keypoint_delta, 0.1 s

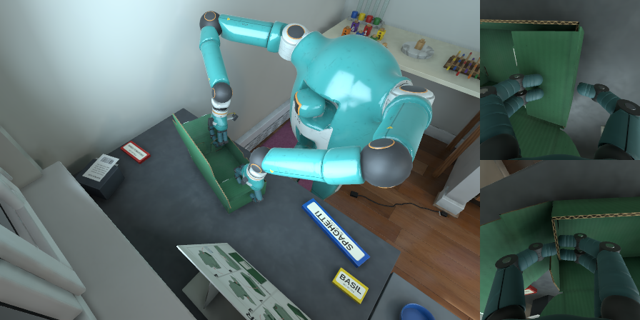R -95 785 745, -15 98 -14, 55 -3 -83, 0, tips 0 -10 129, 12 4 130, -12 5 130. L 28 766 507, -16 96 24, 52 28 -81, 47, tips 0 33 130, 12 -31 130, -12 -31 130. Base. Camera 838, 0 77 64, 100 -1 0

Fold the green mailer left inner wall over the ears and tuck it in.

R500501499500500501500500501t500511493i500493496m500488491 L500502499504501495498499504t500499500i500494501m500494501 B500500500
